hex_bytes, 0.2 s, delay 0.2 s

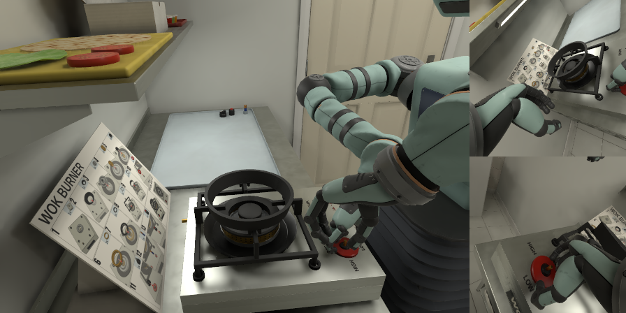R 209 456 445, 4 100 -4, -90 2 -44, 29, tips 14 12 92, 14 69 92, 5 38 52. L 128 281 292, 0 100 0, 88 0 -48, 22, tips 13 -22 104, 20 -56 105, 5 -56 105. Base. Camera 537, -2 47 88, 100 4 0

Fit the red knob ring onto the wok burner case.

8008008008008008009BE7F87728247EF8B5844800800800800800800800800800BC9800800800800800800800800800800800800
